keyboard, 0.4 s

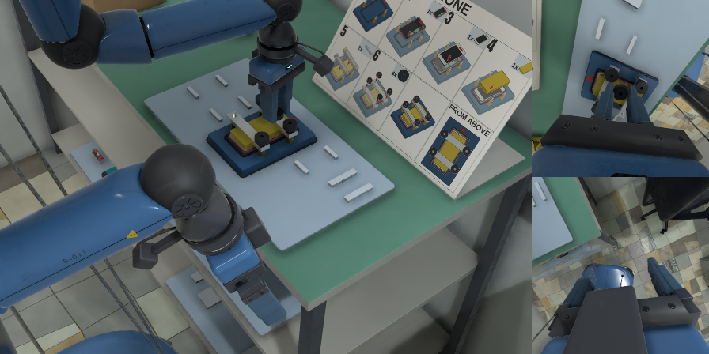R -5 698 500, 35 93 12, 37 -2 -93, 94. L 26 796 946, 0 100 0, -66 0 -75, 26. Base. Camera 1723, 1 72 70, 100 -1 0

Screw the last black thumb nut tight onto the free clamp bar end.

L> a53 w27 q39 x8
